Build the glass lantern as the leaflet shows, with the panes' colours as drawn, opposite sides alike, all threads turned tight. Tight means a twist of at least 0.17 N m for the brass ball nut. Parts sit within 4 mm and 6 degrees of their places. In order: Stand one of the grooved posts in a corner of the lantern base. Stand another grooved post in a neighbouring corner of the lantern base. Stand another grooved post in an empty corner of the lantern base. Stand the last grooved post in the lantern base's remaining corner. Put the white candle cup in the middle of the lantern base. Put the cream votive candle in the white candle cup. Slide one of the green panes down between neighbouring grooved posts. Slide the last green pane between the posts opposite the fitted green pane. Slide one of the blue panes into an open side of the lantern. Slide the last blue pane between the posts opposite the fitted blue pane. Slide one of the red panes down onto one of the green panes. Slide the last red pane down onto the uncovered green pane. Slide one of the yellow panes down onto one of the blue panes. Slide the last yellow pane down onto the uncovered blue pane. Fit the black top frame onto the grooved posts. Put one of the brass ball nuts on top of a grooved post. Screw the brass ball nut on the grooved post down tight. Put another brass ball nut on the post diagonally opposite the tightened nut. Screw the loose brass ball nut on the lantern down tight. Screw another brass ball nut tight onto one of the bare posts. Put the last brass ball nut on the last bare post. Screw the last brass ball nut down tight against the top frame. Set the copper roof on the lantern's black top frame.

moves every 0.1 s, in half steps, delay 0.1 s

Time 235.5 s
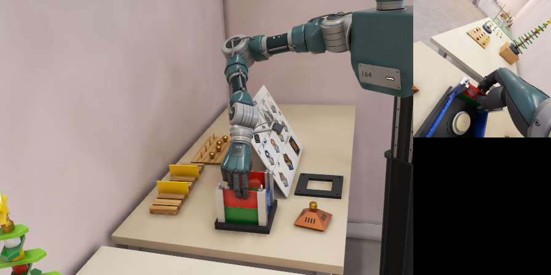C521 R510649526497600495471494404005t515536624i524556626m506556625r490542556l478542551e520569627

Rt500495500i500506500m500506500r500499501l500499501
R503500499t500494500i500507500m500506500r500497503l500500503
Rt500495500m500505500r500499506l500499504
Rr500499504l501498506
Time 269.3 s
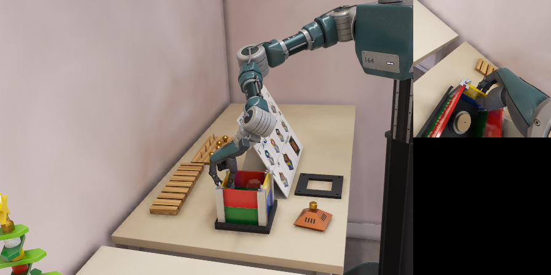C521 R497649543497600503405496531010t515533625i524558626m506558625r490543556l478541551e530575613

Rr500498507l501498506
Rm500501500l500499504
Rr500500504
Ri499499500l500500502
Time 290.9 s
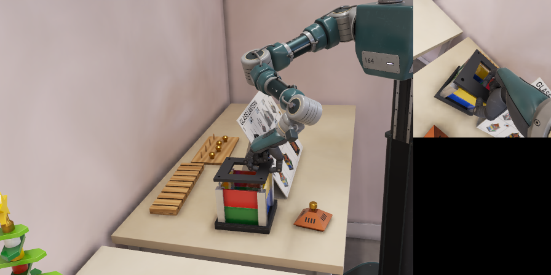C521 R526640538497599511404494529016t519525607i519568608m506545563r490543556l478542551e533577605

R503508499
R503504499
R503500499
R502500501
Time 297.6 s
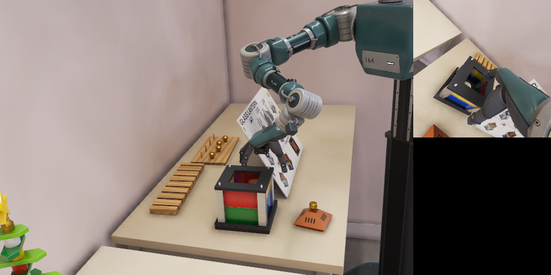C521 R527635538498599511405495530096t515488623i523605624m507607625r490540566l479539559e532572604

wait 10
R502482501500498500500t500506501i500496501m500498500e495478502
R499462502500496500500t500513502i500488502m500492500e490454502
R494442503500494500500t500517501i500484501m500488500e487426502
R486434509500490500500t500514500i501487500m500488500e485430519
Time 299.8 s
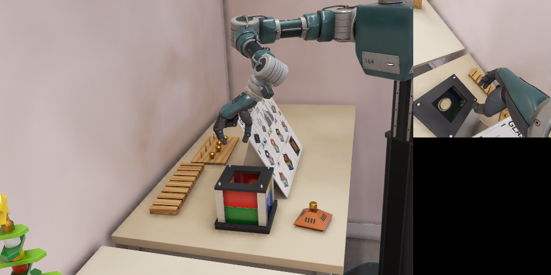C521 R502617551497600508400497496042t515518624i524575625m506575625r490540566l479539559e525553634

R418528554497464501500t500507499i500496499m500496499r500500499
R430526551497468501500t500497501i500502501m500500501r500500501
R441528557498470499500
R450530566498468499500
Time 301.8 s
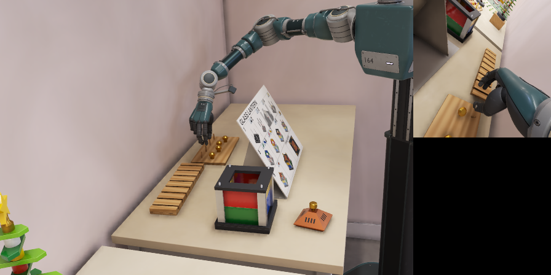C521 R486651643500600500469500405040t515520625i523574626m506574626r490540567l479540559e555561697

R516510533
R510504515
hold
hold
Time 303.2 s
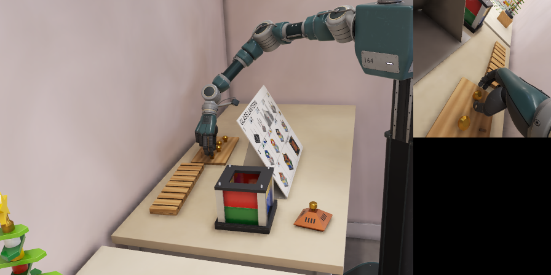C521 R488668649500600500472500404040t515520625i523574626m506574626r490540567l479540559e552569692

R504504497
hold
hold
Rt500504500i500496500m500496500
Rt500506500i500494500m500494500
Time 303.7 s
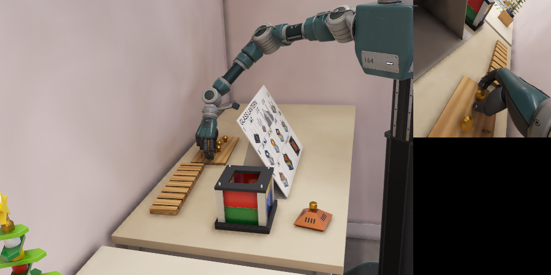C521 R488670648500600500472500404038t515520625i523573626m506573626r490540567l479540559e552569692

Ri500493500m500494500
Rt500505500i500493500m500494500
Rt500505500i500493500m500494500
Rt500505500i500493500m500494500
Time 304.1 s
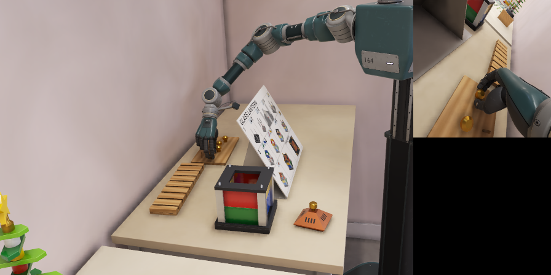C521 R488670649500600500472500404024t515527625i523565626m506566626r490540567l479540559e552569692

Rt500505500i500493500m500494500
Rt500504499i500497499m500498499r500500499
Rt501510497i499495498m500496498r500500498l500500499
Rt501517495i499493497m499494496r500500497l500500497
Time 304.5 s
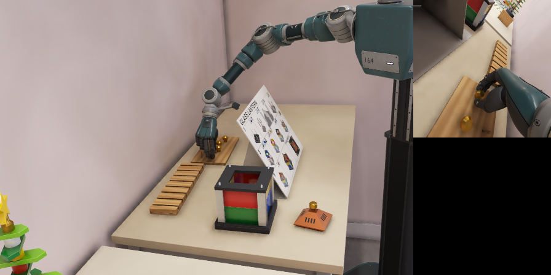C521 R488670649500600500472500404019t515528625i524561626m507563626r490540566l479540559e552569692

Rt501517495m499493497r500500497
Rt501517495i499491497m499491497r500500497l501500498
Rt502517495m500491497r500500497l501501498
Rt502514496i498492498m500492497r500500497l500501498
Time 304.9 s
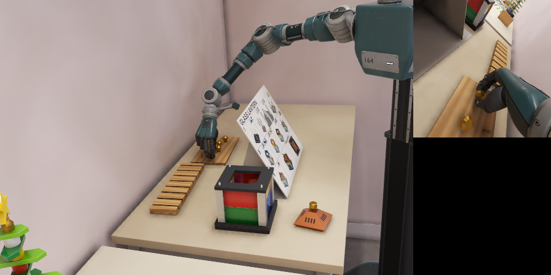C521 R488670649500600500472500404017t515530624i524560626m506563626r490540562l479540556e552569692

Rt501512497i498494498m500493497r500500497l500500498
R503494499r500500497l500500498
R503480499l500501498
R503460499r500501498l500501498
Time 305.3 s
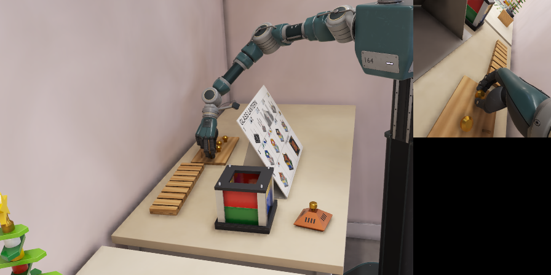C521 R488668649500600500472500404017t515529625i524560626m506562626r491540558l479541553e552568692

R503434495500496500500
R505412487500488500500
R503400472500476500500r499501499l500501499
R502396458500466500500t502514496i499493498
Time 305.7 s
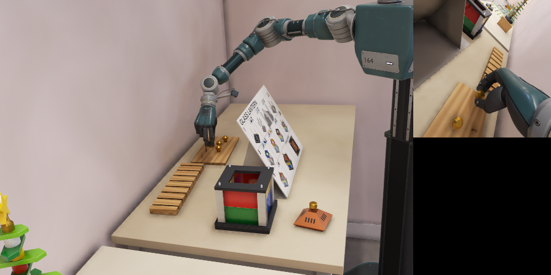C521 R488652646500600500480500402017t515529625i524560626m506562626r490541557l478542551e555562696

R502402445500460500500t502516495m500492497r499501499e484488487
R503410434500454500500t502518495i498492498r500502499e472490476
R504418419500448500500i498491497e460498461
R504422407500442500500t501517495m500491496
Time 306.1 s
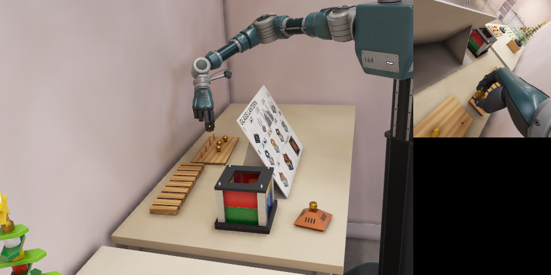C521 R488633632499600500514500401017t516530624i524561626m506563626r490543556l478542551e550560692

R505428396501438498500
R507430388500438500500
R515432386500438500500
R522432389500438500500
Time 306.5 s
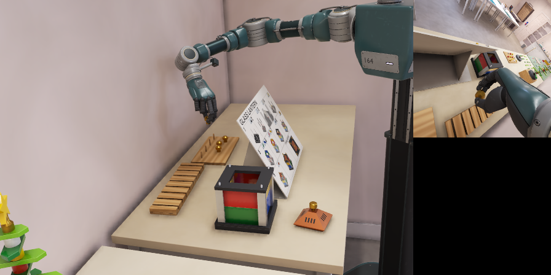C521 R488620612500600500551500414017t515530624i524560626m506562626r490543556l478542551e540561680

R532432392500438500500e451484400
R541432395502438501500e458474399
R555432400502436501500
R563432405500436500500
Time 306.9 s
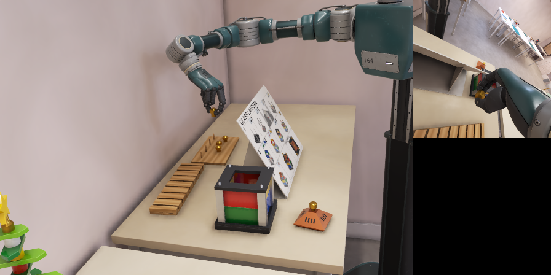C521 R496603587500600500588500452017t515530624i524560626m506562626r490543556l478542551e528556654

R571432411500436500500
R577436418500440500500e489472413
R574448432500448500500e493472427
R565460444501454498500e499468436
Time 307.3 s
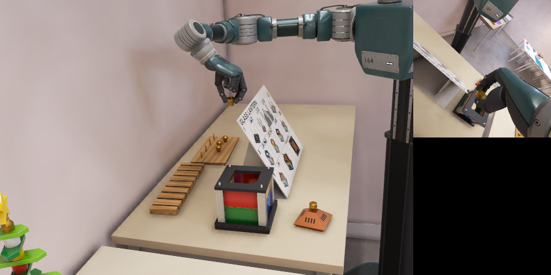C521 R511590569499600500600501494017t515530624i524560626m506562626r490543556l478542551e525550637

R559476452501460498500e501472442
R555490455500466500500e501486446
R552510457500468500500e504494454
R547526462500468500500e504492453
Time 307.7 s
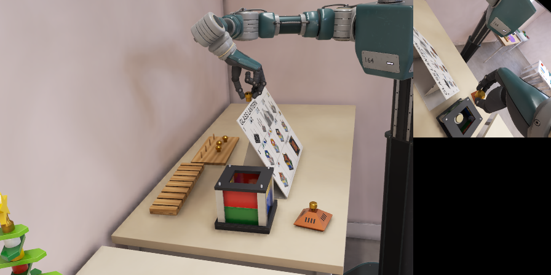C521 R523588559500600500598500521017t515530624i524560626m506562626r490543556l478542551e526546626

R539542469500468500500e504500453
R534554473500468500500e505514460
R529570479500464500500e506510458
R523582483500462500500e507516456
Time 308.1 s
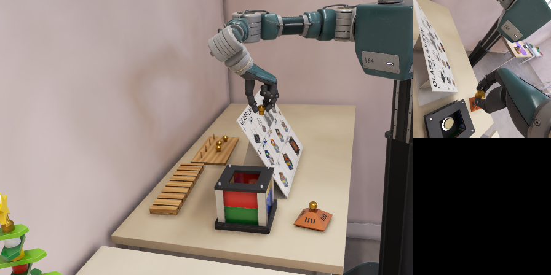C521 R529600554500600500589500545017t515530624i524560626m506562626r490543556l478542551e527547617

R519596485500460500500e508538459
R515608488500462500500
R511604492500472500500
R506588497499484502500e508544477
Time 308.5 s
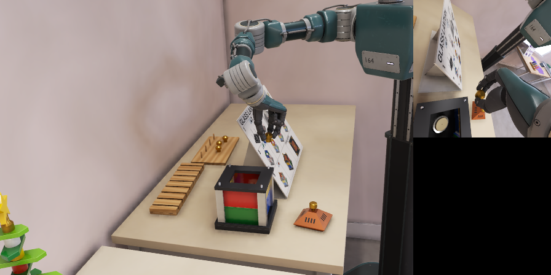C521 R532619551501600501576499565017t515530624i524560626m506562626r490543556l478542551e528554610

R504566500e506528485
R504544500499498502500
R504520500
R503506499
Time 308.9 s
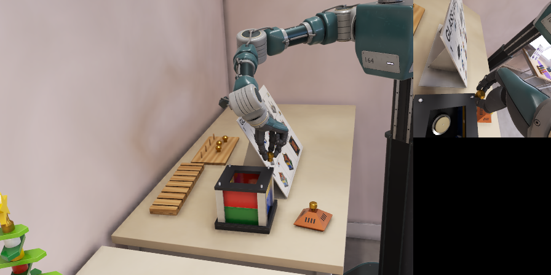C521 R532632551500600500572500569017t515530624i524560626m506562626r490543556l478542551e529562607

hold
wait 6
R501508503
R500516504
R500518504
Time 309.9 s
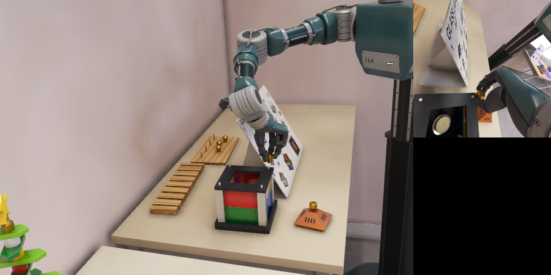C521 R532634551500600500573500569017t515530624i524560626m506562626r490543556l478542551e529563607

R502512501
R503510499
R503510499
hold
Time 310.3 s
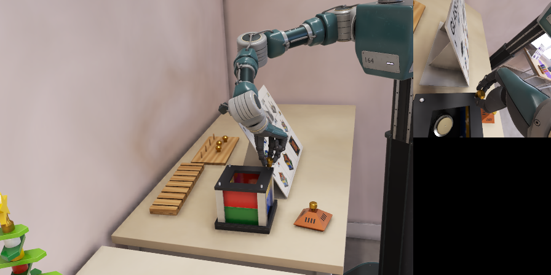C521 R532636552500600500573500569017t515530624i524560626m506562625r490543556l478542551e530564607

hold
R503502499
R503498499
hold
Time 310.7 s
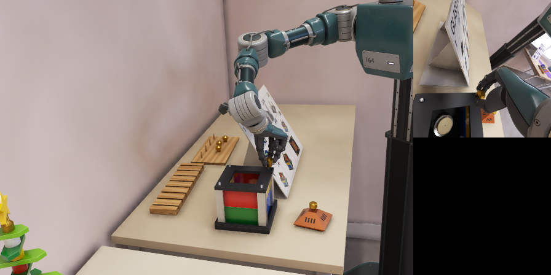C521 R532636552500600500573500569017t515530624i524560626m506562625r490543556l478542551e530564607

R506500501
hold
R507500499
R504500497
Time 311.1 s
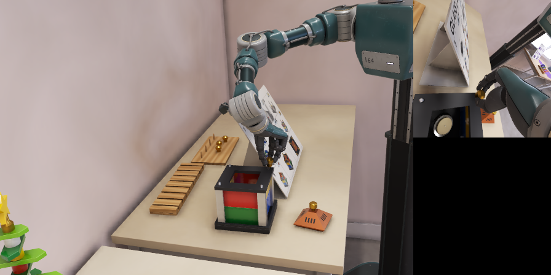C521 R532636552500600500573500569017t515530624i524560626m506562625r490543556l478542551e529564607

R502500496
R499500497
R497500501
R497500501
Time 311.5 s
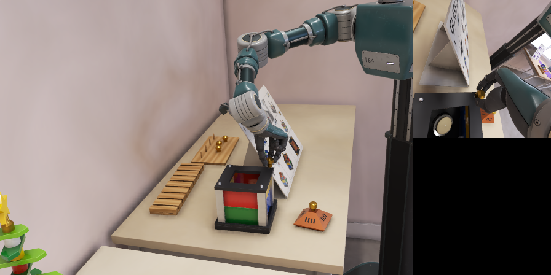C521 R532636551500600500573500569017t515530624i524560626m506562625r490543556l478542551e530564606

R498500504
hold
R505498503
R507498499
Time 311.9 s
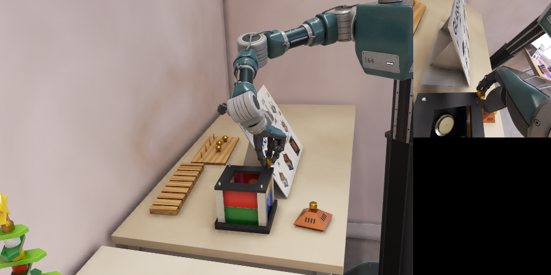C521 R531637552500600500573500569017t515530624i524560626m506562625r490543556l478542551e530564607

R507498499
R505502498
hold
R504502500t503517495i498490497m500492497
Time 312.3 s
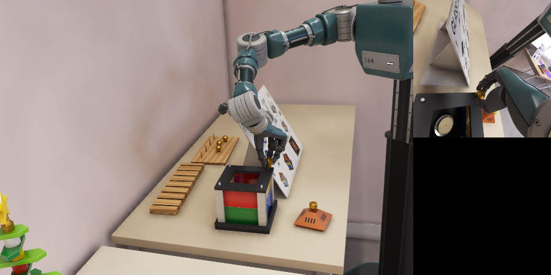C521 R531637552500600500573500569017t515529625i524560626m506562625r490543556l478542551e530564607

hold
R504500500
hold
R504498500500506500500
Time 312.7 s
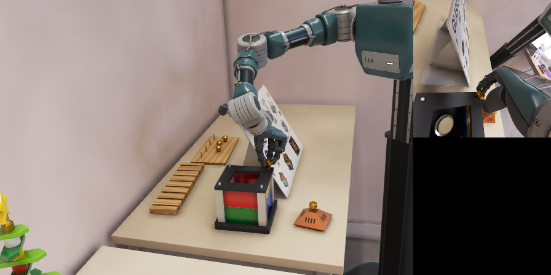C521 R531637552500600500573500569017t516529625i524560626m506562625r490543556l478542551e530565607

R506500501500544500500e494502524
R506500501500578500500
R505500503499562497500
hold
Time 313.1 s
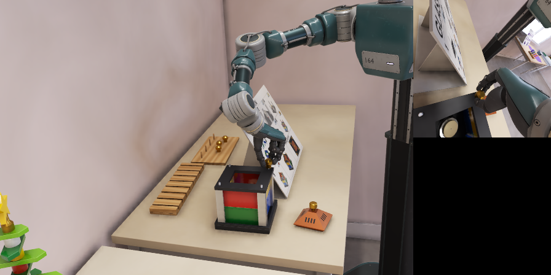C521 R532637552500600500592500540017t516528625i524559626m506561625r490543556l478542551e528566614

R504500500
hold
Rt502518495i498492497m500494498
R504496500
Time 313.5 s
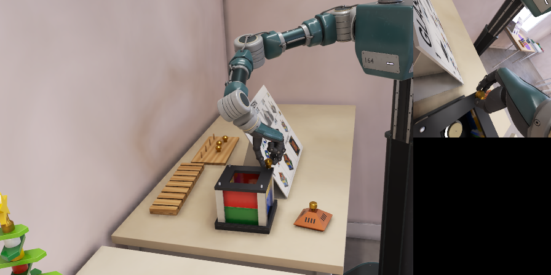C521 R532637552501600500593500535017t515528625i524559626m506561625r490543556l478542551e528566614

R504492500
hold
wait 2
R504496500500546500500t503525491i498490496m500491496e494500533
R505498498502592501500t503526491i498489496
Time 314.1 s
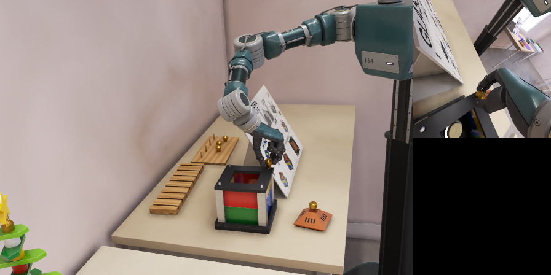C521 R532637552500600500595500533017t515528625i524559626m506561626r490543556l478542551e527566617

R505498498500610500500e490502592
R505498498500610500500m500490496
R505498498500612500500e499490597
R505498498498604499500
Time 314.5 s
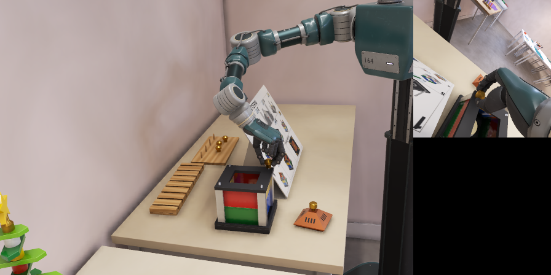C521 R532637552500600501590501456017t514529624i524559625m507562626r490543556l478542551e526565637

R505496498498566499500
R505496498498526499500
Rt507525491
hold
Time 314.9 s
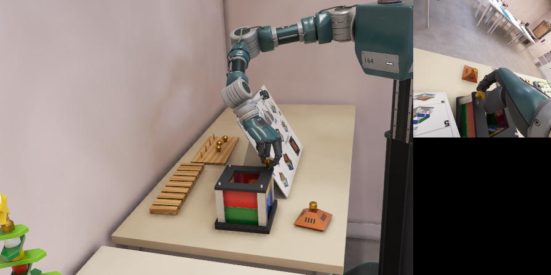C521 R532638551500600500565500424017t513529624i524559625m507562626r490543556l478542551e526564644

R505496498500504500500
R505498498500530500500
R505500498500560500500e500462525
R504500500500572500500
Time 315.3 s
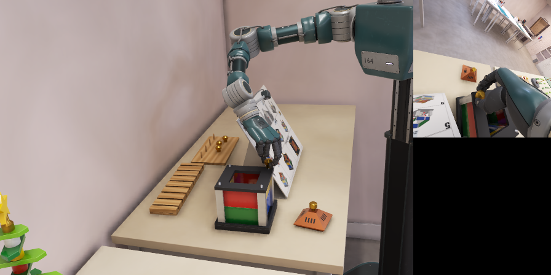C521 R532638551500600500553500416016t515529624i524559626m507562626r490543556l478542551e527560647

R504500500500566500500
R507500499500558500500e500470509
R507500499500554500500
R509500500501556498500
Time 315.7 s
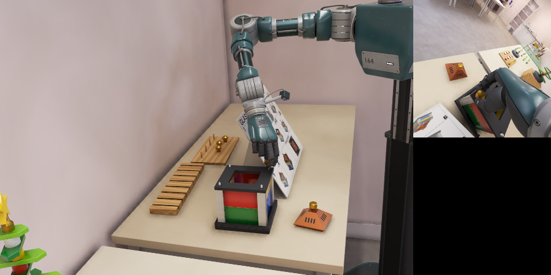C521 R532638551500600500515500401016t514530624i524559626m507563626r490543556l478542551e527554649

R510500498501564498500
R508500497502576501500t507525491i497488495m499488495e519624533
R505500498502586501500
R504500500500604500500
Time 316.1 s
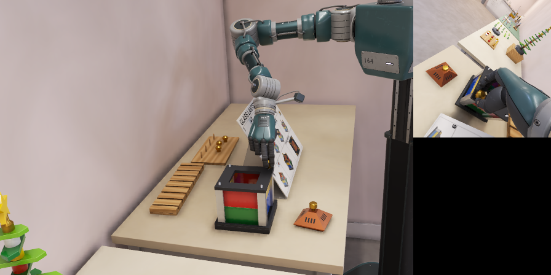C521 R532638551501600501464501407016t514530624i523560626m507563626r490543556l478542551e529569652

R504500497499594502500
R505498498499552502500
R505498498500518500500
hold
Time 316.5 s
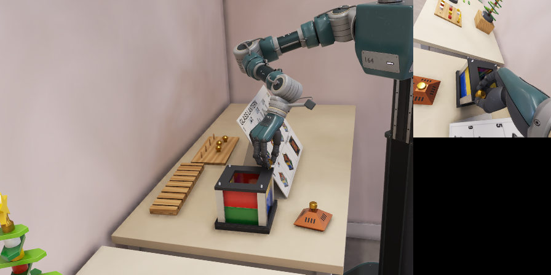C521 R532638551500600500422500438016t516531624i523561626m507563626r490543556l478542551e530577646

hold
R504498502t503514496i499492497m499492497
R503498504500496500500t500502500i500498500m500499500
R503498504502458501500t499499500i500501500m500501500
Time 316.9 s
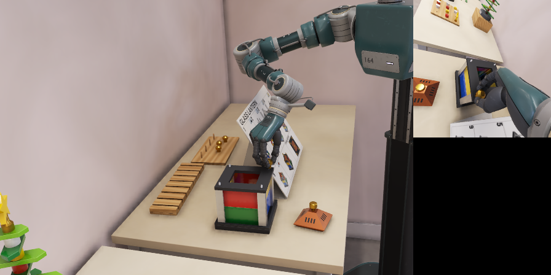C521 R532638551500600500421500438017t517531624i524562626m506564626r490543556l478542551e530577647

R504498502502418501500t499499500i499501500m501501500
R503498504500408500500t499498499i499501499m500501499e497444541
R504498502498418499500t500497499i499501499m500502499
R503498499498424499500t500494500i500505499m500505499r500498502l500499502e493450505
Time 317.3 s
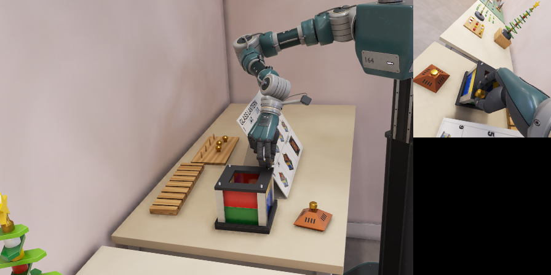C521 R532638552500600501457501410022t516529624i523566626m507567626r490543556l478542551e530570653

R501498498498430499500t499496500m500504499r500499504l500499503
R499496497497434501500r500497504l501498505
R499498497499436502500t499500500i500501500m499499500r500499506l500499503
R499498497499434502500i500499500r500500504l501498503e499522481
